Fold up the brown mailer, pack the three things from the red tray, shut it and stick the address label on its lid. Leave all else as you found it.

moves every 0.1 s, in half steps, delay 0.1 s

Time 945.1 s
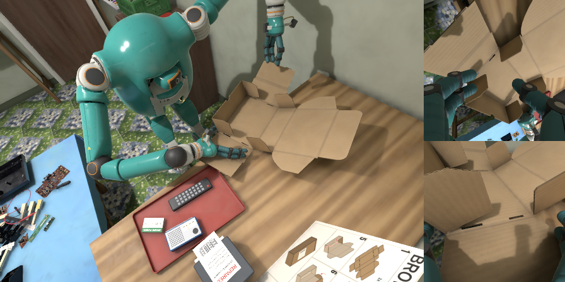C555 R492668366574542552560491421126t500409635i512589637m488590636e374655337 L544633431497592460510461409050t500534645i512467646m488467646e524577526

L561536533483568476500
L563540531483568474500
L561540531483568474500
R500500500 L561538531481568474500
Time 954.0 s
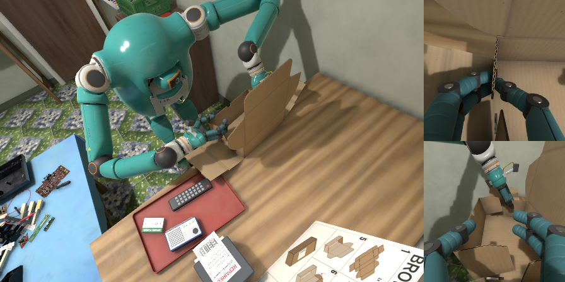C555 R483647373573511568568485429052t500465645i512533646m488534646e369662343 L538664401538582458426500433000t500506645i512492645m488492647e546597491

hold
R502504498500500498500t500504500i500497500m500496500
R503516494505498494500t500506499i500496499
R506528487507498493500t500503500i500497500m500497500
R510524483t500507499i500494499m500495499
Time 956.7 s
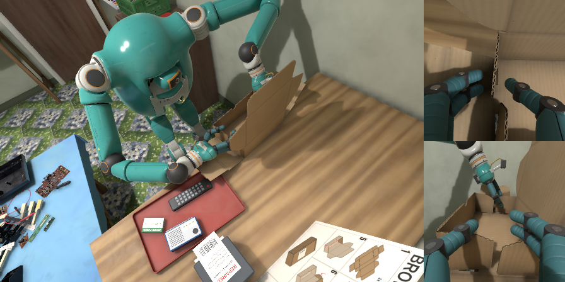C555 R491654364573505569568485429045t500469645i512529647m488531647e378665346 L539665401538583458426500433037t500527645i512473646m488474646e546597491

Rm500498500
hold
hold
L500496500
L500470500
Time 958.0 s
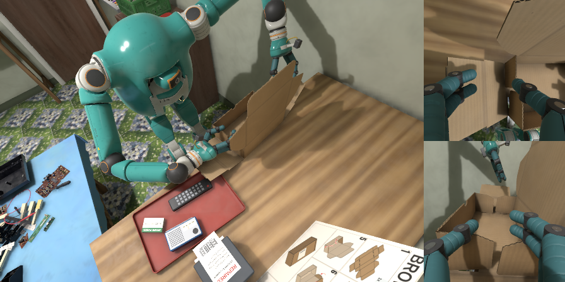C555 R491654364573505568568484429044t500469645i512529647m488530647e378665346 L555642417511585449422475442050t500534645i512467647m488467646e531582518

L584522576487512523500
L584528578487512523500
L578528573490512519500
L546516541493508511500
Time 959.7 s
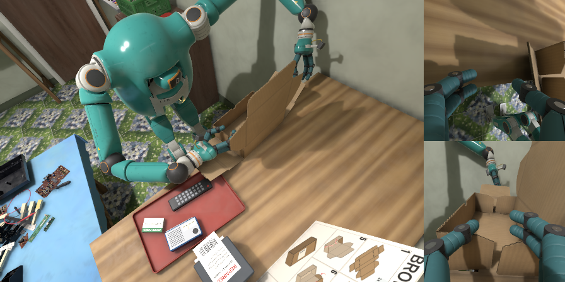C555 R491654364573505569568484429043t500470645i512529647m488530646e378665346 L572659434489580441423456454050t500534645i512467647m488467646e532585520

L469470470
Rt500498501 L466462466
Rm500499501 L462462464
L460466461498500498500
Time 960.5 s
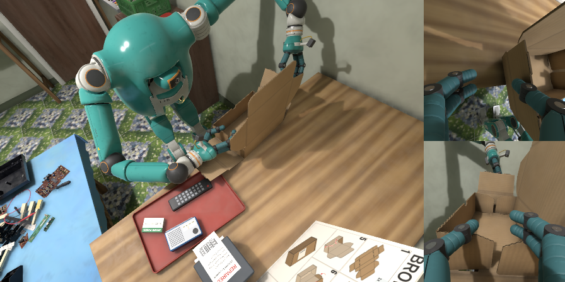C555 R491654364573505568568484429044t500469646i512529647m488531647e378665346 L556646418491579440423456454050t500534645i512467647m488467646e531583520

L449492450498500498500
Rm500498499 L451496452
L457510457498500498500
Rt500499500 L462526462498500498500
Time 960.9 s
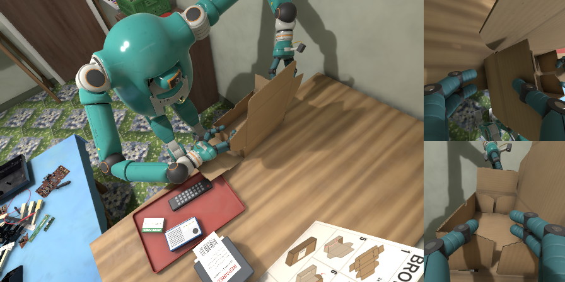C555 R491654364573505568568484429044t500469645i512529647m488530647e378665346 L544644407492579439422457454050t500534645i512467647m488467646e535585514

L466534466
L467536468500498496500
L477542475503496490500
L486546484504492484500t500502501e515510470
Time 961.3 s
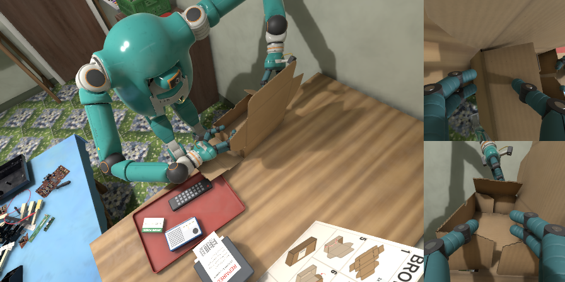C555 R491654364573505569568484429044t500469645i512529647m488530646e378665346 L537651400495579439421459454049t500533645i512467647m488467646e539588507

Rm500499500 L499548494504490478500e513508475
L506542499504490478500e511508477
L508526501504492486500e508508487
hold
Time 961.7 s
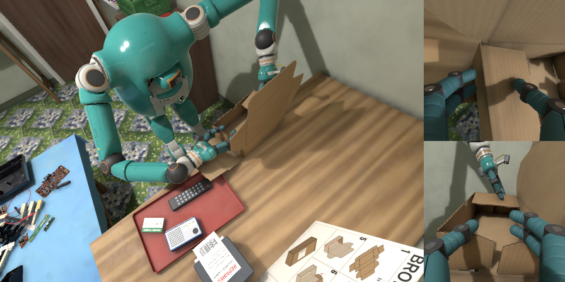C555 R491654364573505568568484429044t500469645i512529647m488530646e378665346 L536660399510580441420471448052t500536646i512467647m488467646e541590503

hold
L502504500t500498499
Lt500497499
L502502500
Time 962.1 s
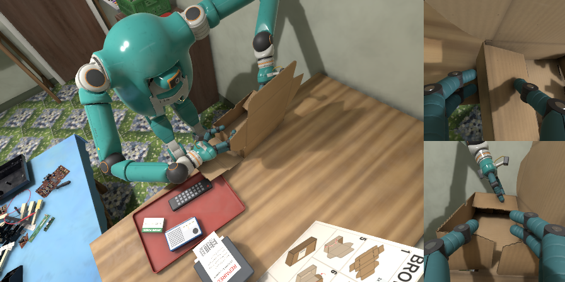C555 R491654364573505568568484429044t500469645i512529647m488530646e378665346 L537661399511580441420472447052t500537646i512467647m488467646e542590503

L502502500t500499500i500505500m500504500
L502510500502498498500i500506500m500505500
Rm500499501 L504520498504498498500
Rt500499501 L504526498504498498500t500499500i500506500m500505500
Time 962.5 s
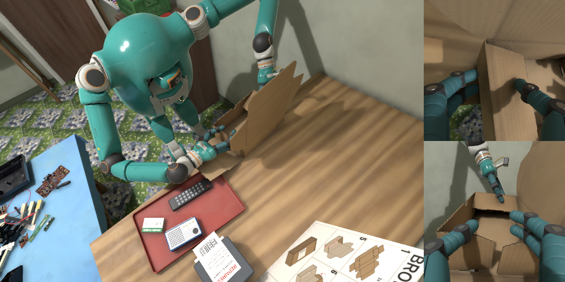C555 R491654364573505568568484429044t500469645i512529647m488530646e378665346 L537662399512581442420473446049t500537646i512471647m488470646e542590502

L502528498506496497500i500506500m500505500
Rm500498500 L502528498506496497500t500499500i500506500m500505500
L504528498506498497500t500499500i500506500m500505500
Rt500499500 L504526498506498499500i500506500m500505500
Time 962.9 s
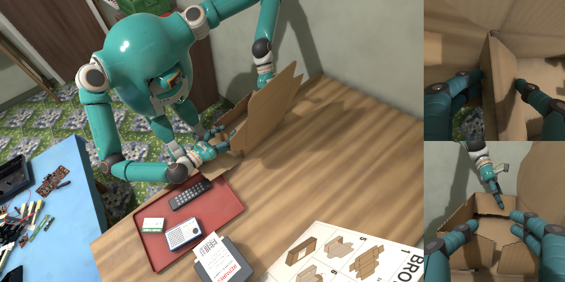C555 R491654364573505569568484429044t500469646i512529647m488531647e378665346 L538668398515583446421477443043t500538646i512478647m488476646e544593498

Rm500497499 L502524498506496497500t500499500i500506500m500505500
L502518500509494493500i500501499m500505500
L502508500511492491500m500505500
L502502500511490489500t500499500m500505500
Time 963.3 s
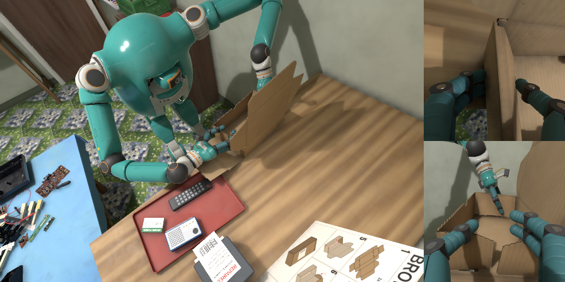C555 R491654364573505568568484429044t500469646i512529647m488530647e378665346 L538671398519585451422482440040t500538646i512481647m488481646e545595495

Rt500499499 L502502500511490487500i500499500m500505500
L502502500511490487500m500501500
L502502500509492491500t500489498i500507498m500506497
L504502500500500498500t500479495i500514495m500513494
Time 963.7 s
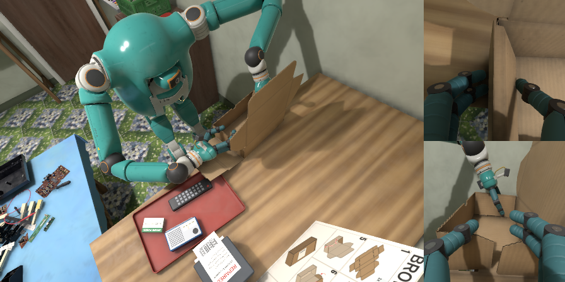C555 R491654364573505568568484429043t500469645i512529647m488530647e378665346 L539671399530586459426494433039t500538646i512480646m488484647e546597489

L506500503493506507500t500472492i500519493m500518492
L504498502489508511500t500479494m500517493
L502498502487510513500t500482495i500514496m500517494
Rt500499501 L502500502489512513500t500487497i500509498m500513496
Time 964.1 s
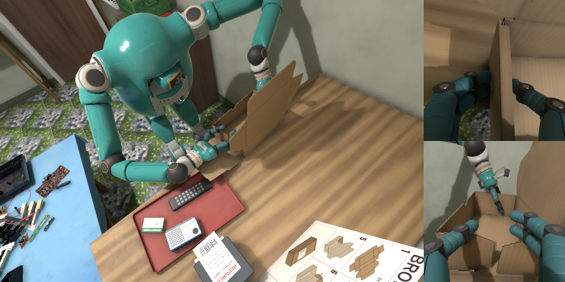C555 R491654364573505569568484429044t500469645i512529647m488530647e378665346 L539672399522585453423485438020t500527644i512490643m488490644e545595494

Rm500499499 L502498500489510513500
Lm500510497
L498500500t500488496
Lt500484495i500509497m500513496
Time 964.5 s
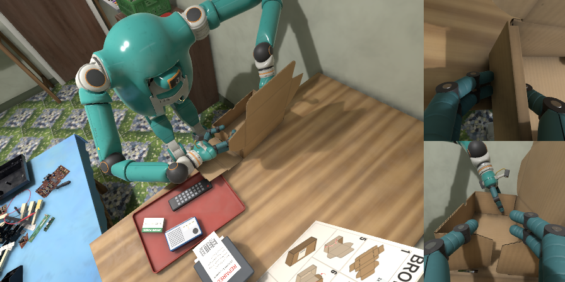C555 R491654364573505569568484429044t500468646i512529647m488529646e378665346 L540671399515584448422478442017t500527644i512492644m488492644e544594498

Lt500481494i500511496m500515494
Rm500500501 L498500498507496493500t500479493i500513495m500516493
Rt500501500 L496502498514490485500t500479492i500514494m500517492
L496502498516486484500t500479492i500516494m500519492
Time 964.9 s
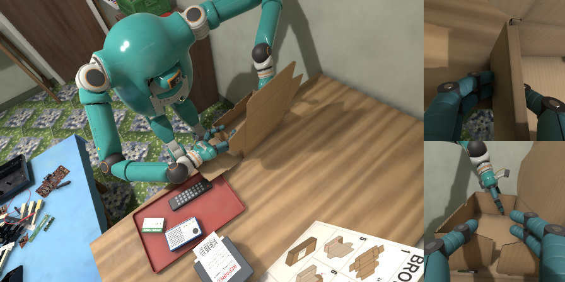C555 R491654364573505569568484429044t500468646i512529647m488530646e378665346 L540671399520585451422483439013t500524644i512493644m488493645e545595497

L498502498516486484500i500517492e512506449
L498502498518486482500m500520491
L498502498518486482500t500482493i500518491m500521490
L498502496518484482500
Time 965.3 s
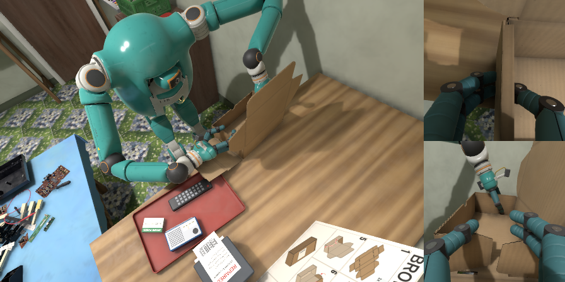C555 R491654364573505569568484429044t500469646i512529647m488531647e378665346 L540672400535587465428501431004t500518642i512497644m488497645e547597486

L498502498516486484500
L500500498502498496500
L504500500489508511500
L504500502489508511500
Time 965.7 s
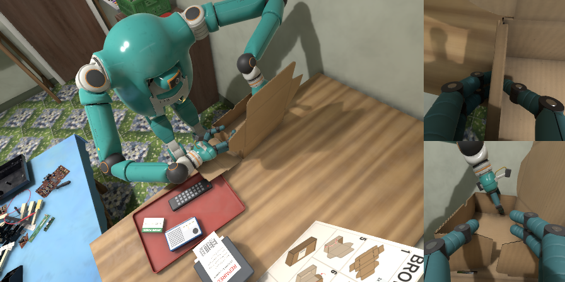C555 R491654364573505569568484429044t500469646i512529647m488530647e378665346 L540672399540586469431507428003t500518642i512497644m488497645e547598481

Rt500500499
hold
Lt500490497i500512494m500514493
Rt500499500 Lt500492498i500510495m500513494
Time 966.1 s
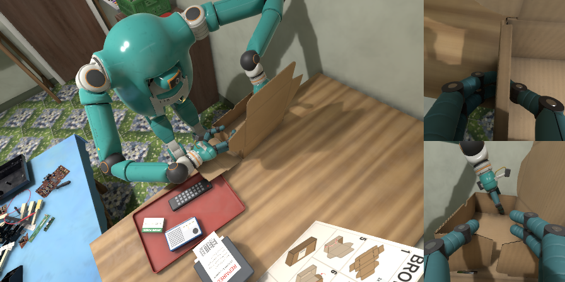C555 R491654364573505569568484429043t500470645i512529647m488530647e378665346 L540672400538586467430504429003t500518643i512497644m488498645e547598483

R498502498t500495500i500504499m500501499
R489486489500500504500i500504500m500502500 Lt500491497
R476468479495502506500t500495501i500503500 Lt500489497i500512495m500514493
R454458461489504513500m500502500
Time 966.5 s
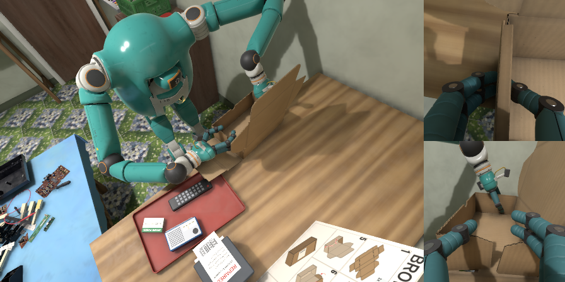C555 R489651363573507568568485429049t500466645i512532646m488531646e377664345 L540672400538586467430504429004t500519644i512498644m488498646e547598483

R436462447481504522500t500500501e439430449 L500500500
R430468442480506532500e436414447
R436474447484510538500e443410453
R450484460489512545500e462414462
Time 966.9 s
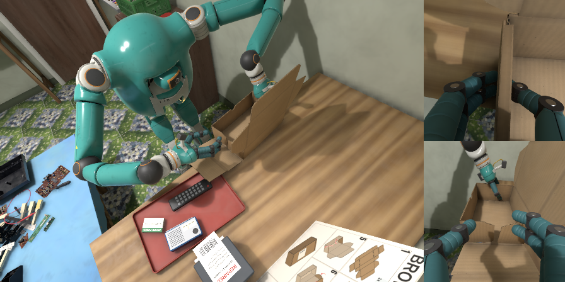C555 R476644352572529562567489427051t500465646i512533647m488533646e365650335 L540672400538586467430504429004t500520644i512498645m488498646e547598483

R465492474496514550500e481418470
R474496479500516550500
R476500481501518548500
R472506485509528541500
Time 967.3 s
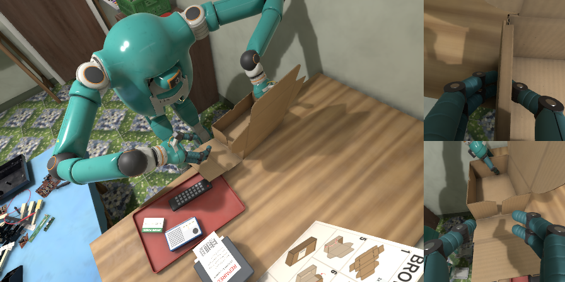C555 R468643346563556554559511420050t500465646i512533647m488533646e360632328 L540672400538586467430504429004t500520644i512498645m488499646e547597483

R467508488517538532500
R463512492517542526500
R463512492517544526500
R465512490519544526500
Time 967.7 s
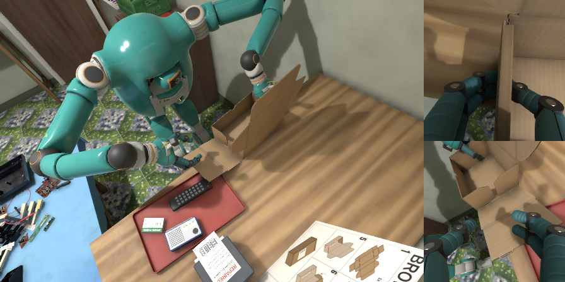C555 R460646343562566543529532410050t500465646i512533647m488533646e353624327 L540671400538586467430504429004t500520644i512498645m488499646e547598483

R467510490519544526500
R465512490519544526500 Lt500488496i500512493
R465512490519542526500
R465510490519544526500
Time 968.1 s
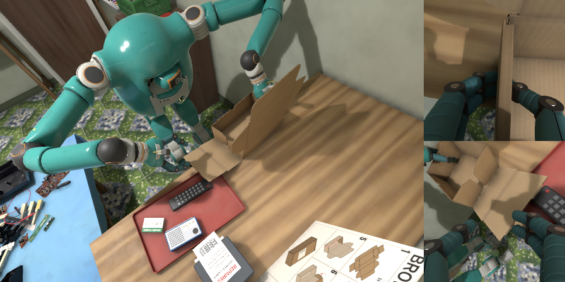C555 R451649340560574531486548414050t500465646i512533647m488533646e343615330 L540671400538586467430504429004t500520644i512499645m488499646e547598483

R465510490519544528500
R465512490517542528500
R465512490517544526500
R465510490519544526500
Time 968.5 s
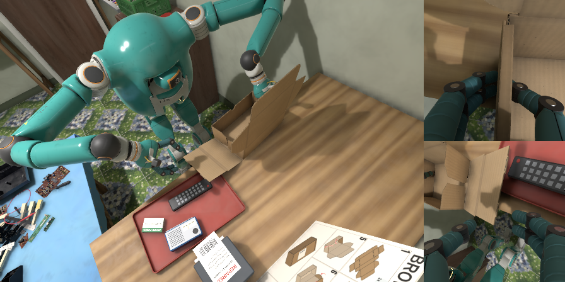C555 R443651338553581523449553432050t500465646i512533647m488533646e338609331 L540672400538586467430504429004t500520644i512499645m488499646e547598483

R469510490517540524500e491474505
R481506494510526515500
R494502497503508506500
hold
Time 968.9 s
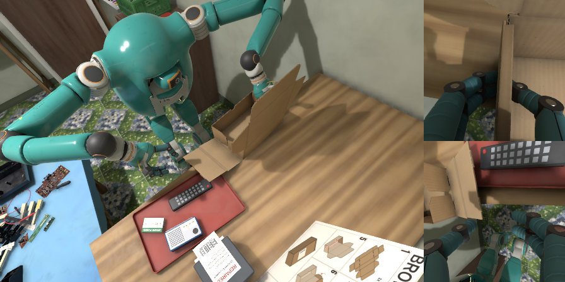C555 R439653337548585520431551449050t500465646i512533647m488533646e336605332 L540671400538586467430504429004t500520644i512499645m488499646e547598483

hold
R493532491
R488562483
R491570489
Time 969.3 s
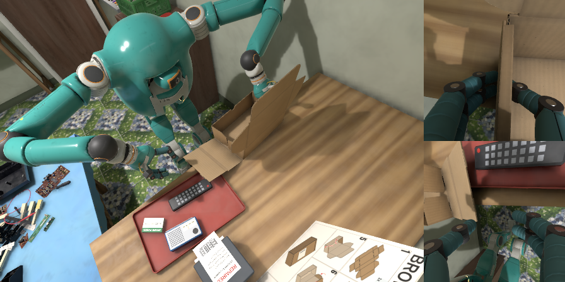C555 R438658335547586520431550448050t500465646i512533647m488533646e336606332 L540672400538586467430504429004t500520644i512499645m488499646e547597483

R502558502
R522524523
R540490537
R543468533494498497500
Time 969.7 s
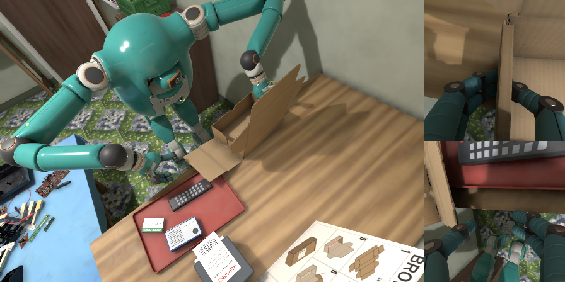C555 R440666337548586520431551448050t500465646i512533647m488533646e337611332 L540671400538586467430504429004t500520644i512499645m488499646e547598483

R536460522491494493500
R530458515489492491500 Lt500487496i500514492
R531458511489492491500t500500499 Lt500488496i500513492
R531458511489492493500
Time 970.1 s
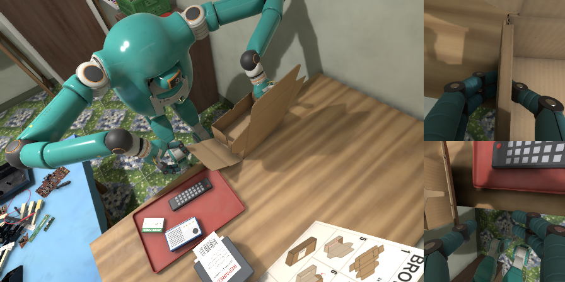C555 R448658342551584517436550442050t500466646i512533647m488533646e343612329 L540671400538586467430504429004t500520644i512499645m488499646e547598483

R533460514489492493500
R544462517491492493500
R554466518492494495500
R561468517492494495500t500499501e566498485
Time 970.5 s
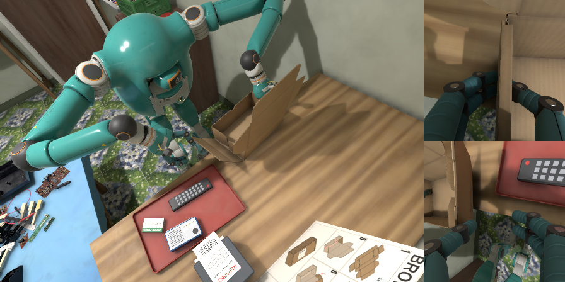C555 R458648346555583513442548434049t500467645i512533647m488533646e354612326 L540672400538586467430504429004t500520644i512498645m488499646e547598483

R560470519491492495500 Lt500487496i500514492
R564478525492494497500 Lt500484494i500516490m500515492
R565488531494496497500t500499500 Lt500482493i500518489m500516491
R567492534494496495500 Lt500481492i500519488m500516490
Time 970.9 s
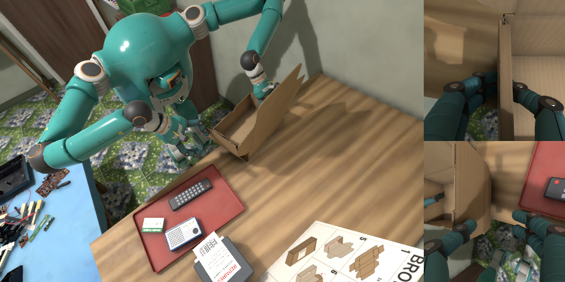C555 R472643351556582511447546429050t500466646i512533647m488533646e370613323 L540672400538586467430504429004t500520644i512498644m488500645e547597483

R565494533492496495500
R559510529492500495500t500498500
R552526524494500495500
R546532519494500497500
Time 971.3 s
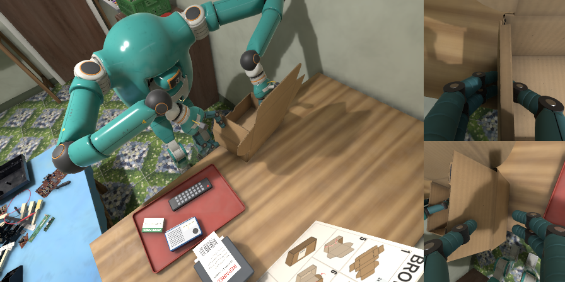C555 R484644356558581508449544426049t500467645i512533647m488533646e382614324 L540672400538586467430504429003t500520644i512499644m488500645e547597483

R544536517492502497500
R539540510484504496500t500498501e541514509
R528546501478508500500t500498501e535510508
R517546490476510501500
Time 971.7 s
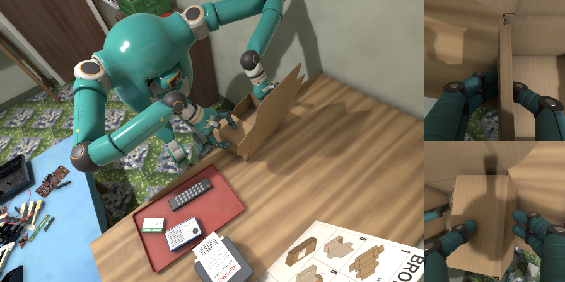C555 R494654359560580498448537423052t500464646i512533647m488533646e393619326 L540672400538586467430504429003t500520644i512499644m488500645e547598483

R510542483477510504500e523522511
R503528488486508502500t500501500e513522508
Rt500502500
Rt500503500
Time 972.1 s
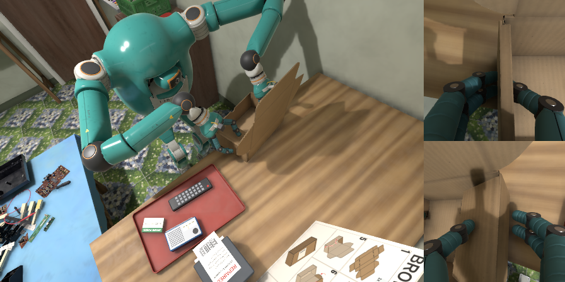C555 R495659356559580486443528422053t500463646i512533647m488533646e397623328 L540672400538586467430504429003t500520644i512499644m488500645e547598483

hold
R498504498500500502500t500501499i500496500m500496500
R503512494500500504500i500495500m500495500
R507522493499498506500i500495500e507520507
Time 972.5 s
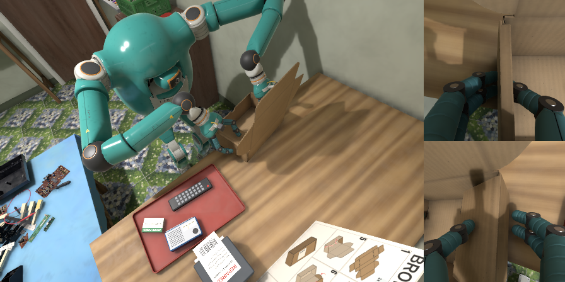C555 R495660356558580486443527422051t500463645i512530647m488531647e397623328 L540672400538586467430504429003t500520644i512499644m488500645e547598483

R509526491497498506500t500501500i500495500m500495500e509528509
R509528491497498506500t500500501i500495500m500495500e509526509
R509528491497498506500i500495500m500495500
R509526491497498506500i500495500m500495500
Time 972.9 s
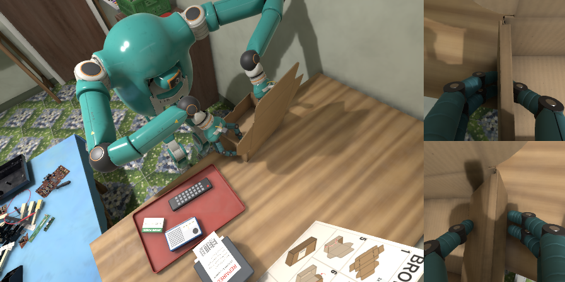C555 R497664355555582486444524421048t500461646i512526647m488526646e398627329 L540672400538586467430504429003t500520644i512499644m488500645e547598483

R507524491497500506500t500501500i500495500m500495500
R507524493497500506500t500500499i500495500m500495500
R505516494495502509500i500495500m500495500
R500506496491506511500i500495500m500495500
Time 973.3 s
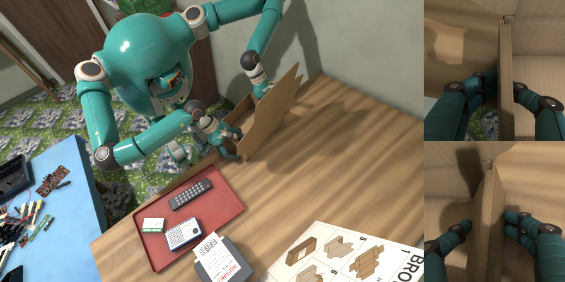C555 R499670353552584485443520420044t500459646i512520647m488520646e401629331 L540672400538586467430504429003t500520644i512499644m488500645e547598483

R500500498487510511500t500501500i500495500m500495500
R500502498487510511500t500501500i500495500m500495500e529502513
R498502498489510511500i500494500m500495500
R498502498489508509500t500501500i500499500m500495500e523510515 Lt500481493i500520487m500515491
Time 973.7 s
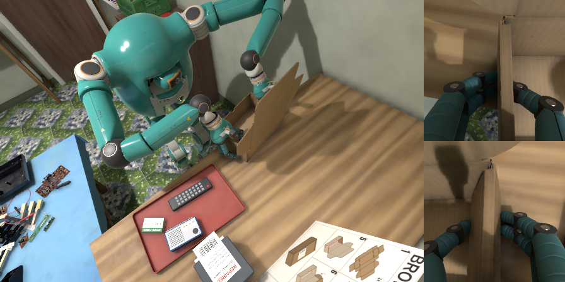C555 R498670352543586474437509423040t500458645i512515647m488515647e407628333 L540672400538586467430504429003t500520644i512499644m488500645e547598483

R500500500498500500500m500495500e501526508
R498500498507494493500m500495500e478536502
R496500496511492489500t500510499i500491497m500493497
R498500498513490489500t500521497i500484494m500487494
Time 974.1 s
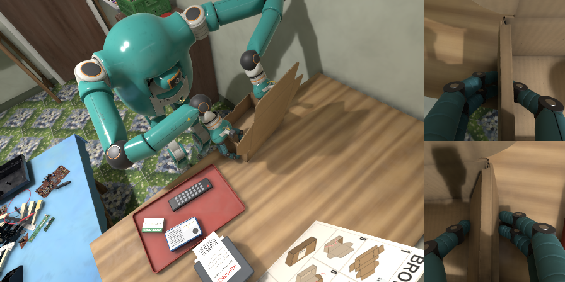C555 R498670352544586475437510423039t500458645i512514647m488512647e407633335 L540671400538586467430504429003t500520644i512499644m488500645e547598483

R498500498513490489500t500530493i500479490m500482490
R500498500511490487500t500523494i500483492m500483491
R500498500509494491500t500522493i500480491m500480491
Ri500481492m500481492
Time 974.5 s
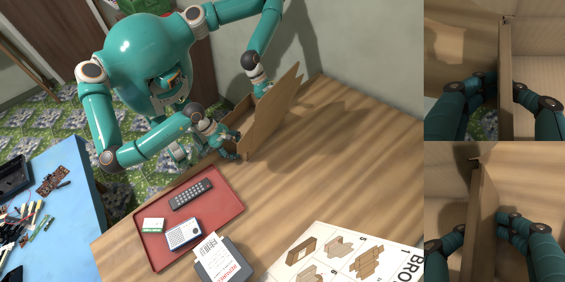C555 R497670351553584485444521420022t500468644i512507644m488507644e399636333 L540672400538586467430504429003t500520644i512499644m488500645e547597483

Rm500482493
R504500504498500502500i500483493
R504500504493504507500
R503498506487510513500
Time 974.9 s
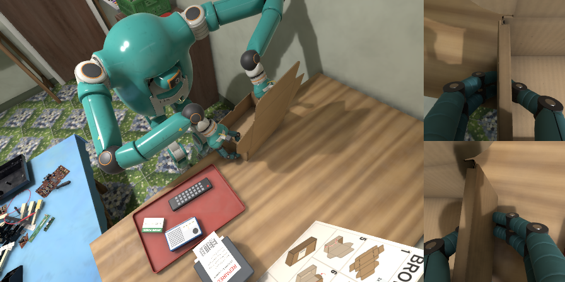C555 R497670351550585483442519421013t500474643i512504645m488504645e400636333 L540672400538586468430504429003t500519644i512498644m488499645e547597483

R503500506482514514500t500516495i500484492m500484492
R504500504480514516500
R504500504480514516500t500514496i500482491m500483491
R504502502482514518500t500517495i500478490m500479490
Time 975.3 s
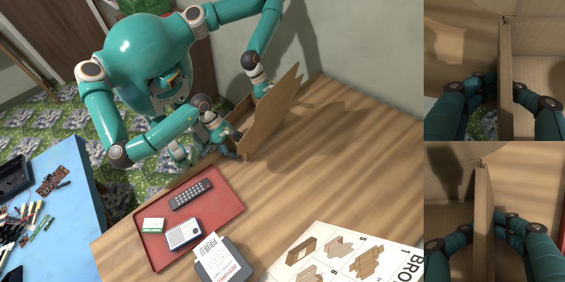C555 R497670352538586467433501426012t500475643i512505646m488505646e410633336 L540672400538586468430504429003t500519644i512498644m488499645e547597483

R504502502482514518500
R502504502482512514500
R502502502496502504500i500478488m500479488
R502498500511492491500t500514496i500479488m500480489e477502485 L497500494
